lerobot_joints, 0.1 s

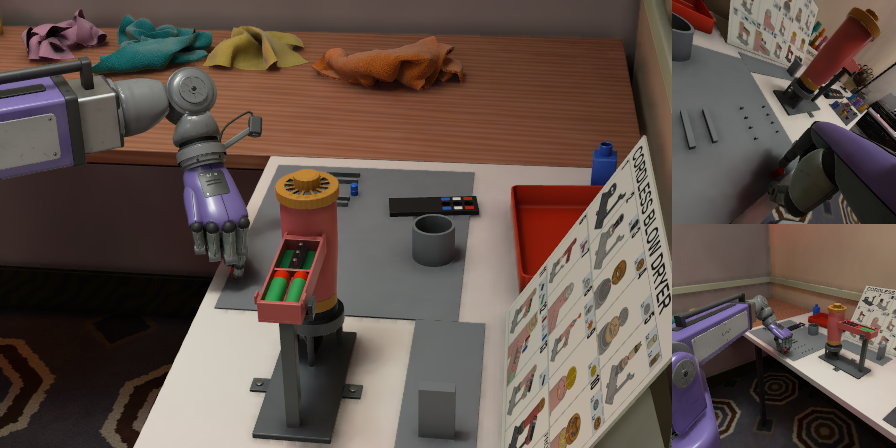R joints -45 88 33 -37 -92 95, 497 287 20, 0 -1 -100, 65 -76 0, 6, tips 15 29 122, 16 65 123, 6 36 87, -8 31 78, -19 33 70. Torso joints 498. Base. Camera 1076 -865 795, -31 82 -49, 94 33 -4
{"j1.pos": -44.9, "j2.pos": 88.5, "j3.pos": 33.3, "j4.pos": -37.1, "j5.pos": -91.7, "j6.pos": 94.5, "grip.pos": 7, "thumb_x.pos": 15.1, "thumb_y.pos": 29.3, "thumb_z.pos": 122.4, "index_x.pos": 15.6, "index_y.pos": 65.1, "index_z.pos": 122.5, "middle_x.pos": 6.2, "middle_y.pos": 36.2, "middle_z.pos": 87.4, "ring_x.pos": -8.4, "ring_y.pos": 31.4, "ring_z.pos": 77.9, "little_x.pos": -18.6, "little_y.pos": 32.6, "little_z.pos": 70.3, "t1.pos": 497.8, "forward.pos": 0.0, "left.pos": 0.0, "turn_left.pos": 0.0}

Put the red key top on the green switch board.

{"j1.pos": -44.8, "j2.pos": 88.1, "j3.pos": 33.4, "j4.pos": -37.0, "j5.pos": -91.3, "j6.pos": 94.7, "grip.pos": 7, "thumb_x.pos": 15.0, "thumb_y.pos": 29.5, "thumb_z.pos": 122.3, "index_x.pos": 15.5, "index_y.pos": 65.7, "index_z.pos": 122.6, "middle_x.pos": 7.0, "middle_y.pos": 36.5, "middle_z.pos": 86.8, "ring_x.pos": -8.4, "ring_y.pos": 31.2, "ring_z.pos": 78.0, "little_x.pos": -17.8, "little_y.pos": 32.4, "little_z.pos": 70.1, "t1.pos": 497.8, "forward.pos": 0.0, "left.pos": 0.1, "turn_left.pos": 0.0}
